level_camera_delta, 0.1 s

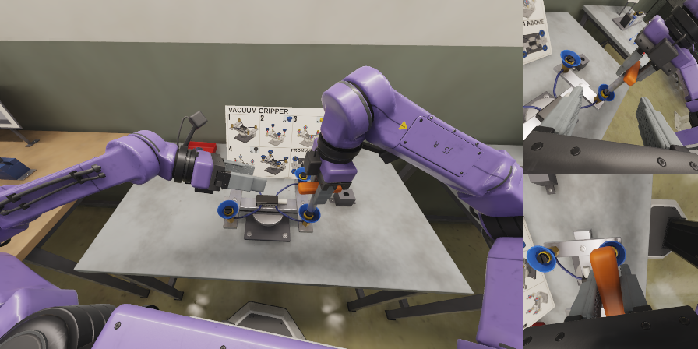R 128 324 238, -1 100 1, 6 1 -100, 28. L -18 285 252, 91 40 13, 32 -44 -84, 74. Base. Head 9 48. Camera 600, 0 74 67, 100 0 0

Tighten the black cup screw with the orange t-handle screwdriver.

R500491499499488500472 L500500500 B500500500
